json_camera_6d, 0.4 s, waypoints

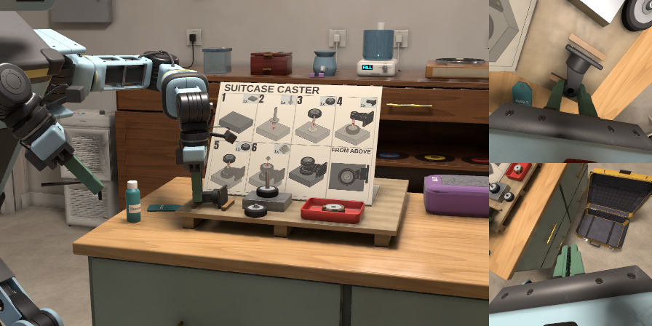R -249 36 1102, 62 71 35, 28 21 -93, 4. L -110 75 1568, 4 98 21, -1 21 -98, 26. Base. Camera 1154, -1 -97 -23
{"right": {"position": [-0.249, 0.036, 1.102], "rotation": [0.735, -0.674, 0.069, 0.284, 0.214, -0.935], "gripper": 0.004}, "left": {"position": [-0.110, 0.075, 1.568], "rotation": [0.999, -0.038, -0.014, -0.006, 0.211, -0.977], "gripper": 0.026}, "base": [0.000, 0.000, 0.000]}

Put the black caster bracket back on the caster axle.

{"right": {"position": [-0.249, 0.036, 1.102], "rotation": [0.736, -0.674, 0.069, 0.284, 0.214, -0.935], "gripper": 0.000}, "left": {"position": [-0.110, 0.042, 1.560], "rotation": [0.999, -0.038, -0.014, -0.006, 0.210, -0.978], "gripper": 0.018}, "base": [0.000, 0.000, 0.000]}
